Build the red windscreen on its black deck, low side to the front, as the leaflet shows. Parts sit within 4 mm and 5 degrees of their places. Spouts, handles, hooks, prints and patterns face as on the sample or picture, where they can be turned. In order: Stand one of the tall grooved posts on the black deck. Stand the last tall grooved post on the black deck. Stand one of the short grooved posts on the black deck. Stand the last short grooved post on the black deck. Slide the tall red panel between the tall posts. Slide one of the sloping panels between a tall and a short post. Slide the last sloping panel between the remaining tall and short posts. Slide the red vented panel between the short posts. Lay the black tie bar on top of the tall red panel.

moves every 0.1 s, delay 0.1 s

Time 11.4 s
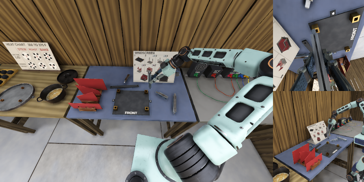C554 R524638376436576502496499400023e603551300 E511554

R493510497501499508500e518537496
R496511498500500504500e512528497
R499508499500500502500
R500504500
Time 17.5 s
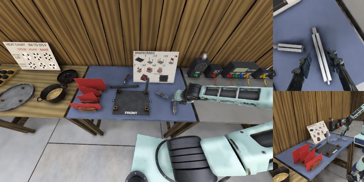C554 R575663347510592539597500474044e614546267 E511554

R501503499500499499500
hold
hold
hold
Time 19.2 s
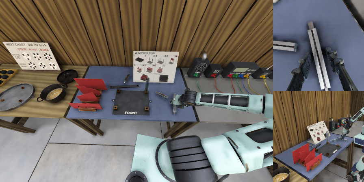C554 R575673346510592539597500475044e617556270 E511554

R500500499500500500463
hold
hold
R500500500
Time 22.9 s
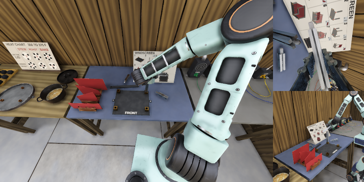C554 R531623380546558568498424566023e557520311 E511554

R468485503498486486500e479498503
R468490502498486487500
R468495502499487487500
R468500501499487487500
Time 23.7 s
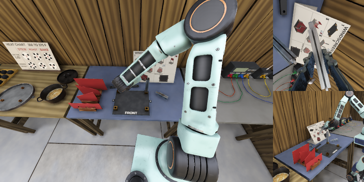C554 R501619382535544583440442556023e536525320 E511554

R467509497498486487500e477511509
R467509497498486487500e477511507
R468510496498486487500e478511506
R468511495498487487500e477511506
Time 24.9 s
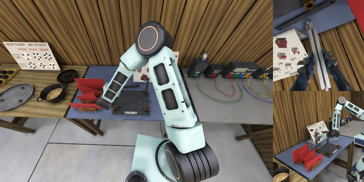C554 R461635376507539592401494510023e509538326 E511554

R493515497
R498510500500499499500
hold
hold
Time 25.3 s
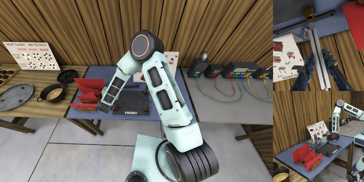C554 R457642375504540592400500504023e505544328 E511554

R500499499
hold
R500500499
R500502499
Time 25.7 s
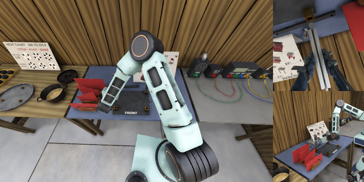C554 R457642375504540592400500504023e505544328 E511554

R499504499
R499506499
R500508499500499500500
R500509500
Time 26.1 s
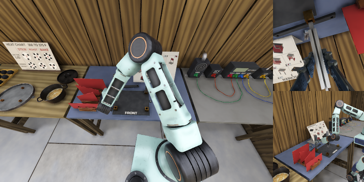C554 R457645375503540592400500504023e504546329 E511554

R500510500
R500511500
R500511500
R500509500
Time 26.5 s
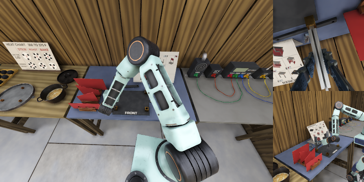C554 R457650375503540592400500503023e502550330 E511554

R500507500
hold
hold
R500501500500500500521
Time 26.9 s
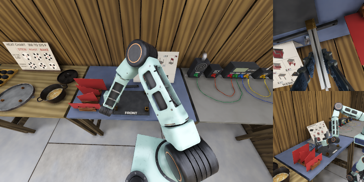C554 R457652375503540592400500503023e501552330 E511554

hold
hold
hold
hold
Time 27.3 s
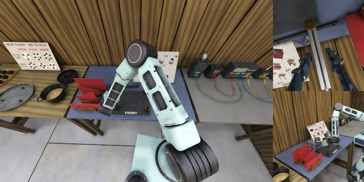C554 R457652375503540592400500503044e501552330 E511554

hold
R500494500
R500487500
R501475499e510481494
R500465500e514472490
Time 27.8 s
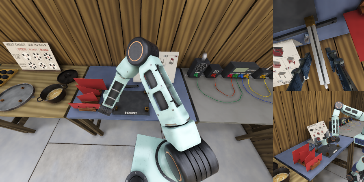C554 R457646375503540592400500503044e503547329 E511554

R500455501e517464485
R500452503500499500500e520461482
R502458511499497499500e525464483
R504469520498494498500
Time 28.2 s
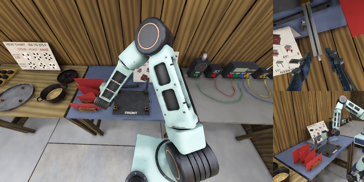C554 R457627377501541591400501501044e512531322 E511554

R510483531496490498500
R516494539496487498500
R525503541496486498500
R531508539495486498500e546496499
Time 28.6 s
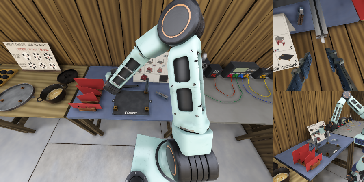C554 R462623390490546588401503487044e524524319 E511554

R539510534495486498500e549499499
R543511527496487498500e548501497
R548511520496488498500e549502495
R550511514496489498500e550504493
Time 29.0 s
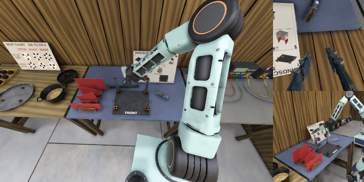C554 R482627404473553580406505466044e548523317 E511554

R552510508497490498500e552506489
R551510502497491499500
R552509497497491499500
R551509493497490499500
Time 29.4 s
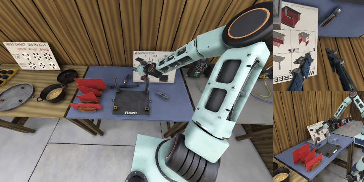C554 R502631405465557574411505454044e565525313 E511554

R549512488497491498500
R548515484497491498500
R545519479497491499500
R542522477497491499500
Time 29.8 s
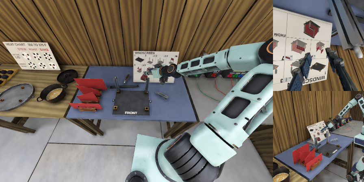C554 R525638398455562564420504440044e594536299 E511554

R539523474497491499500
R538524471497491498500
R536525468497491498500
R532525467496491498500
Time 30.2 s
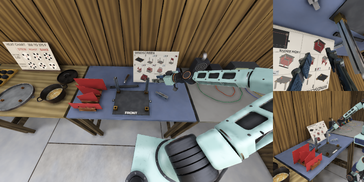C554 R541649385449566555429503430044e612551284 E511554

R530525465496491499500e521526469
R528525464496491499500e517524470
R523524468497492498500
R517522475497493498500
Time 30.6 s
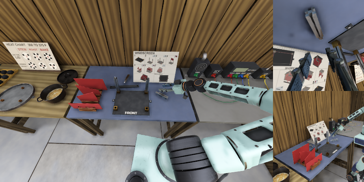C554 R553659370444570544439501421044e619562271 E511554

R510515484498495499500
R506510491
hold
hold
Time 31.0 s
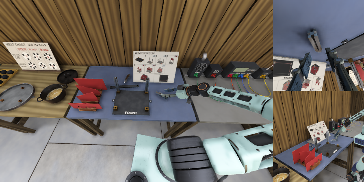C554 R556664365442571541443500418044e621566268 E511554

hold
R500500500
R500501500
R500503500
R500506501
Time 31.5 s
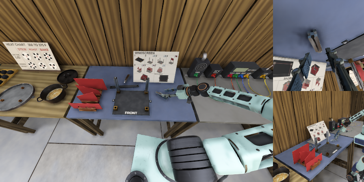C554 R556664365442571541442500418044e621566268 E511554

R500511501499499500500
R499515500
R499516500
R501514500
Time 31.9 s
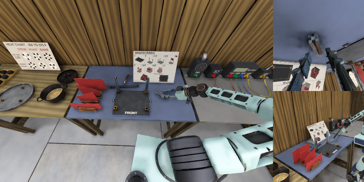C554 R556670365442571539443499418044e621570270 E511554

R501511500
R500506500
R499502500
R500501500
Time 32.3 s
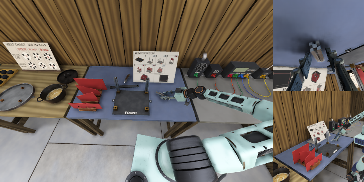C554 R556673365442571540443499418044e622572271 E511554

hold
R500500500500501500460
R500500500500501500460
R500500500500500500460
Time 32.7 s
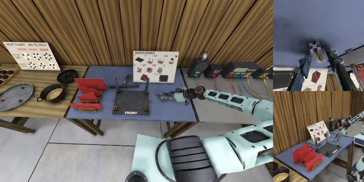C554 R556674365442571540443499418038e622572271 E511554

R500500500500499500462
hold
R500500500500500500500
hold
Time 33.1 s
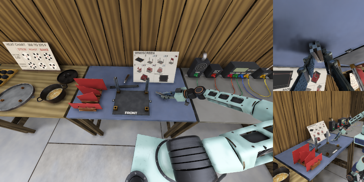C554 R556674365442571540443500418023e622572271 E511554

hold
hold
hold
R499494500
R499489499500500499500
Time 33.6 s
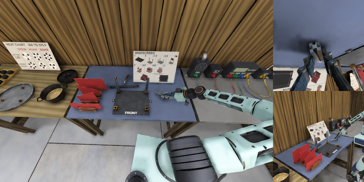C554 R556673365442571540443499418023e622572271 E511554

R497483497499499497500
R493478496498498494500
R489478493497497490500
R486483490496496487500
